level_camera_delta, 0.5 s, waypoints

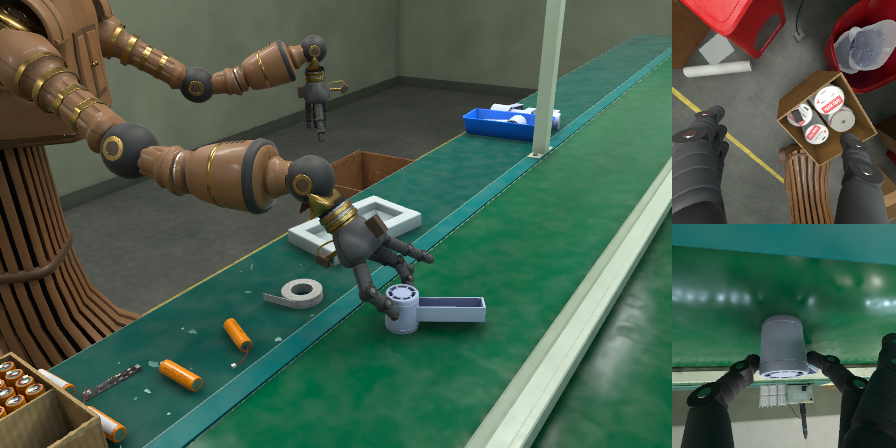R 77 508 788, 57 76 -31, 47 1 88, 51, tips 0 -36 145, 23 103 129, 0 33 146, -23 102 130. L -76 496 1707, 0 100 0, 13 0 -99, 126, tips 0 76 145, 23 -74 147, 0 -74 147, -23 -74 147. Camera 1307, -2 43 90, 100 5 0

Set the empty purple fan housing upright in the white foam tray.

R500500500501500500482t500509498i500494505m500486497r500494504 L500500500
